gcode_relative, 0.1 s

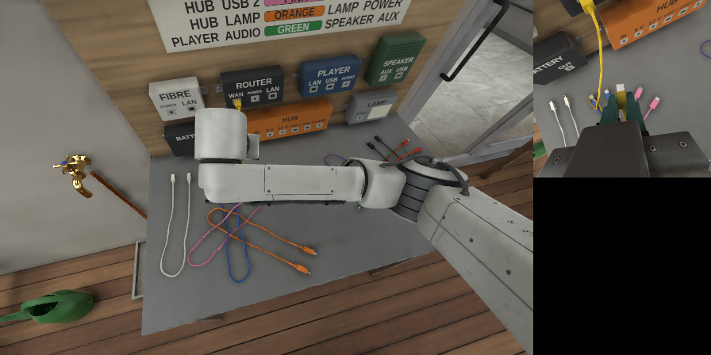R 864 154 187, 53 -16 -84, -28 -96 1, 15. Base. Head -14 57. Camera 510 178 609, 53 -13 -84, -24 -97 0

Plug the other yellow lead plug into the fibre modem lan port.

G91 G1 X6.9 Y20.2 Z7.7 A-0.1 B0.0 C2.9 S0.0
